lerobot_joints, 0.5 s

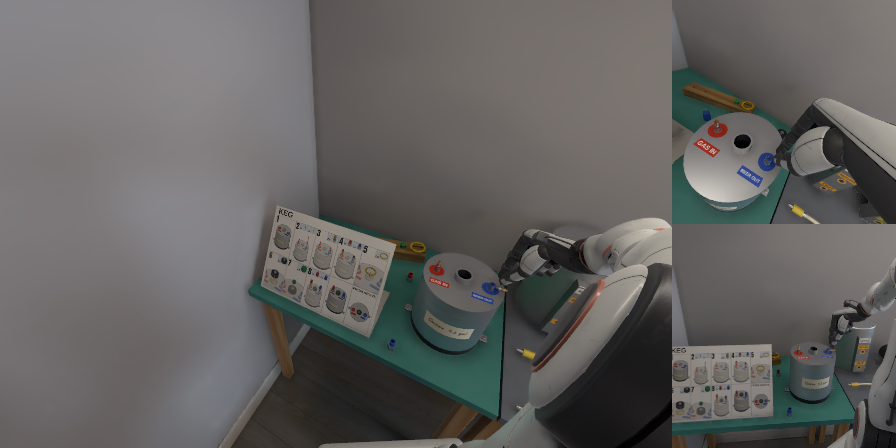R joints 52 -4 120 31 51 -66, 465 -291 267, 12 23 -97, 92 -38 3, 0, tips 22 58 177, 23 75 179, 9 63 94, -14 59 84, -31 58 76. Torso joints 467. Base. Camera 27 152 787, 79 -3 -61, -4 -100 0
{"j1.pos": 52.5, "j2.pos": -4.5, "j3.pos": 120.1, "j4.pos": 31.3, "j5.pos": 51.0, "j6.pos": -66.0, "grip.pos": 0, "thumb_x.pos": 21.6, "thumb_y.pos": 58.3, "thumb_z.pos": 177.0, "index_x.pos": 23.4, "index_y.pos": 75.3, "index_z.pos": 178.6, "middle_x.pos": 9.0, "middle_y.pos": 62.9, "middle_z.pos": 94.0, "ring_x.pos": -14.4, "ring_y.pos": 58.9, "ring_z.pos": 83.9, "little_x.pos": -30.6, "little_y.pos": 57.8, "little_z.pos": 75.7, "t1.pos": 467.0, "forward.pos": 0.0, "left.pos": 0.0, "turn_left.pos": 0.0}

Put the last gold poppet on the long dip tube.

{"j1.pos": 57.0, "j2.pos": 1.4, "j3.pos": 116.5, "j4.pos": 34.3, "j5.pos": 59.5, "j6.pos": -71.8, "grip.pos": 0, "thumb_x.pos": 21.6, "thumb_y.pos": 62.2, "thumb_z.pos": 176.0, "index_x.pos": 24.4, "index_y.pos": 71.2, "index_z.pos": 177.5, "middle_x.pos": 9.0, "middle_y.pos": 61.9, "middle_z.pos": 96.2, "ring_x.pos": -14.4, "ring_y.pos": 58.9, "ring_z.pos": 84.9, "little_x.pos": -30.4, "little_y.pos": 56.8, "little_z.pos": 77.3, "t1.pos": 467.0, "forward.pos": 0.0, "left.pos": -0.1, "turn_left.pos": 0.0}
